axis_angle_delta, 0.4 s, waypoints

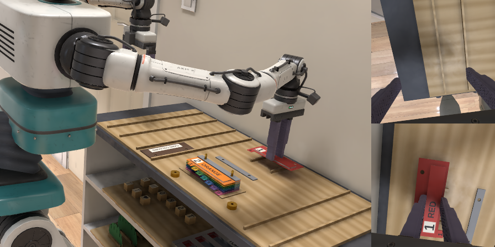R 604 -289 854, 1 0 -100, -100 -3 -1, 27. L 411 179 952, 0 0 -100, 0 -100 0, 128. Base. Camera -401 -1131 1399, 58 73 -35, 80 -58 11

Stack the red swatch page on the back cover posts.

right position: -9.9 0.7 3.2; rotation: 0.40 0.53 -0.75 0.7; gripper: 2.0
left position: 0.0 0.0 0.0
base: 0.0 0.0 0.0
